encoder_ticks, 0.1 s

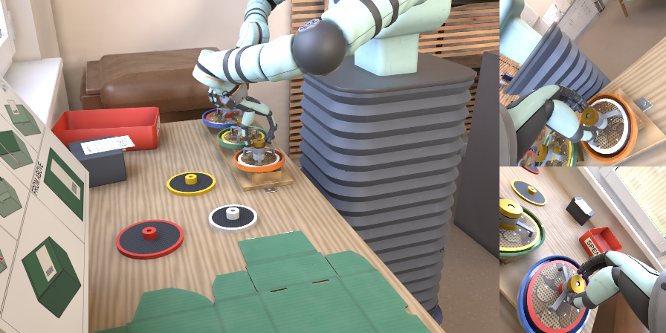R joints 24 66 -60 133 34 -79 98, 342 -222 89, -1 1 -100, 100 9 -1, 37, tips 13 14 104, 20 64 105, 5 64 105. L joints 63 34 -77 87 136 -106 -78, 344 87 90, 0 -1 -100, 99 13 0, 37, tips 13 -14 104, 20 -64 105, 5 -64 105. Torso joints 305. Base. Camera 671 1127 529, -25 -87 -42, -96 29 -2
2324,2800,1366,3563,2430,1152,3164,37,13,14,104,20,64,105,5,64,105,2763,2432,1174,3036,3597,847,1160,37,13,-14,104,20,-64,105,5,-64,105,305,0,0,2048

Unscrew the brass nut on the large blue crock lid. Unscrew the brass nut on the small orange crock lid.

2278,2683,1420,3562,2489,853,3410,28,13,19,104,20,59,105,5,59,105,2803,2378,1131,3010,3623,724,1070,28,13,-19,104,20,-60,105,5,-59,105,305,0,0,2048
